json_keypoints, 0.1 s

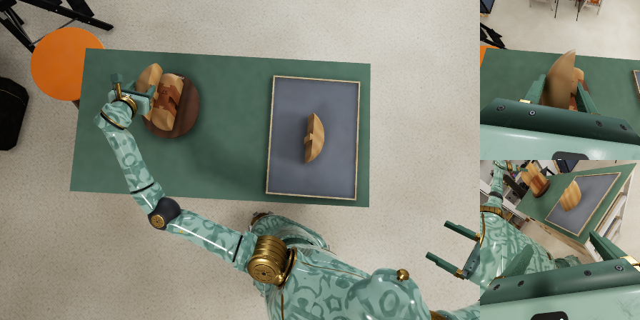R 325 -178 287, 13 84 -52, 89 -33 -31, 110. L 384 803 216, 68 16 -71, 21 -98 -2, 55. Base. Camera 206 389 1171, 10 4 -99, 42 -91 1
{"right": {"points": [308.7, -278.6, 349.2, 266.9, -155.7, 307.1, 382.4, -199.3, 266.2]}, "left": {"points": [302.4, 783.8, 301.3, 392.3, 766.7, 215.2, 376.7, 839.5, 216.7]}, "base": [0.0, 0.0, 0.000]}

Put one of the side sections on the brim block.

{"right": {"points": [308.5, -278.9, 349.1, 266.7, -156.0, 307.0, 382.2, -199.5, 266.2]}, "left": {"points": [302.0, 783.4, 281.9, 390.8, 771.1, 195.7, 377.2, 834.6, 197.2]}, "base": [0.1, -0.2, 0.000]}
